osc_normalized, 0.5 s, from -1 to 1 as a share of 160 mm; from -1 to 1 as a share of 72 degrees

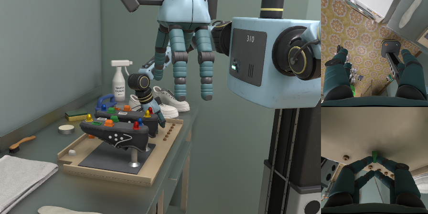R 269 -402 943, -41 -9 -91, 21 -98 0, 5, tips 18 -10 130, 19 11 131, -19 6 129, -19 -6 129. L 430 388 1312, 0 0 -100, 0 -100 0, 112, tips 19 66 131, 19 -66 131, -19 -66 131, -19 66 131. Base. Camera 574 853 1413, -23 -93 -28, -97 23 3

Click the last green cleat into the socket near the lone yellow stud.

[0.110, 0.102, 0.520, 0.002, 0.000, -0.079, 1.00, 0.000, 0.000, 0.000, 0.000, 0.015, 0.006, 0.000, 0.007, 0.007, 0.000, -0.007, 0.006, 0.000, 0.000, 0.000, 0.000, 0.000, 0.000, -1.00, 0.000, 0.000, 0.000, 0.000, 0.000, 0.000, 0.000, 0.000, 0.000, 0.000, 0.000, 0.000, 0.000, 0.000, 0.000]
